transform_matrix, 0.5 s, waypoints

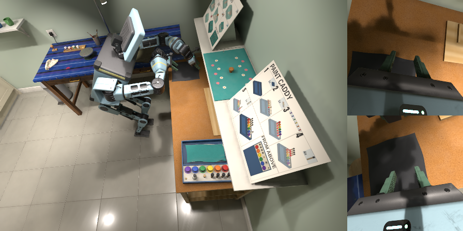R 497 160 97, 65 5 -76, 8 -100 0, 50. L 689 172 96, 56 4 -83, 8 -100 0, 50. Base. Camera 687 -974 1127, -14 52 -84, 99 8 -12
right matrix: 0.754 0.079 0.652 0.497 0.060 -0.997 0.051 0.160 0.654 0.001 -0.757 0.097; gripper: 0.050
left matrix: 0.824 0.084 0.561 0.689 0.072 -0.996 0.044 0.172 0.562 0.004 -0.827 0.096; gripper: 0.050
base: 0.000 0.000 0.000

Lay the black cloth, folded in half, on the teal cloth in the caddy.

right matrix: 0.754 0.079 0.652 0.497 0.060 -0.997 0.052 0.159 0.654 0.000 -0.757 0.097
left matrix: 0.824 0.084 0.561 0.689 0.071 -0.996 0.045 0.171 0.562 0.003 -0.827 0.096
base: -0.016 0.030 0.031
